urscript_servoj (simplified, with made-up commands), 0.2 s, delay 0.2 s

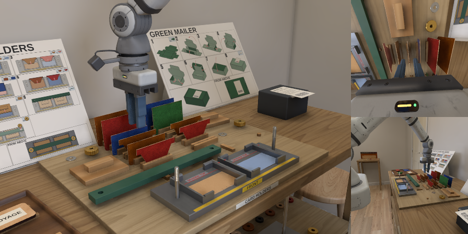R joints -10 42 91 0 47 -68, 645 102 919, 0 0 -100, 98 -21 0, 22. Torso joints 524. Base. Camera 101 644 1191, 59 -74 -33, -79 -62 -2
servoj([-0.1726, 0.7355, 1.5806, 0.0023, 0.8274, -1.1880])
rq_move(205)
set_torso([0.524])
set_base([0.000, 0.000, 0.0000])

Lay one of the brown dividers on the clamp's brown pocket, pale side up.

servoj([-0.1738, 0.7727, 1.5914, 0.0025, 0.7798, -1.1870])
